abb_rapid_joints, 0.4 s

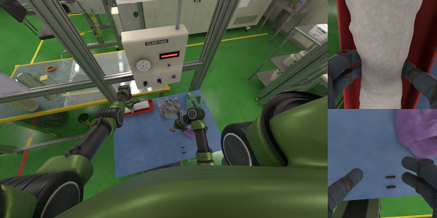R joints 6 -23 128 41 -105 95, 307 -175 958, 0 -1 -100, 0 -100 1, 50, tips 0 -34 146, 12 33 146, -12 33 147. L joints -7 42 24 4 -95 8, 632 147 833, 20 1 -98, -98 -2 -20, 37, tips 0 27 144, 12 -26 146, -12 -27 146. Torso joints 747. Base. Camera 96 -15 1734, 45 -11 -88, -23 -97 0
T_ROB_R: MoveAbsJ [6.1,-23.4,128.4,41.2,-105.3,95.0], vmax, fine, tool0;
T_ROB_R: g_MoveTo 49.7;
T_ROB_R: Set_thumb [0.0,-34.0,145.7];
T_ROB_R: Set_index [11.5,32.8,146.4];
T_ROB_R: Set_middle [-11.5,32.8,146.7];
T_ROB_L: MoveAbsJ [-7.2,42.4,24.3,4.1,-94.8,8.0], vmax, fine, tool0;
T_ROB_L: g_MoveTo 36.7;
T_ROB_L: Set_thumb [0.0,27.1,144.4];
T_ROB_L: Set_index [11.5,-26.4,146.2];
T_ROB_L: Set_middle [-11.5,-27.0,146.1];
Set_torso [747.1];
Set_base [0.0,0.0,0.0];

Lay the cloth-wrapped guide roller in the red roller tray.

T_ROB_R: g_MoveTo 49.8;
T_ROB_R: Set_thumb [0.0,-34.1,145.6];
T_ROB_R: Set_index [11.5,32.9,146.3];
T_ROB_R: Set_middle [-11.5,33.0,147.0];
T_ROB_L: MoveAbsJ [-7.2,42.7,22.9,4.1,-93.2,7.8], vmax, fine, tool0;
T_ROB_L: g_MoveTo 21.7;
T_ROB_L: Set_thumb [0.0,5.0,136.1];
T_ROB_L: Set_index [11.5,-8.7,141.1];
T_ROB_L: Set_middle [-11.5,-8.5,140.6];
Set_base [0.1,0.0,0.0];
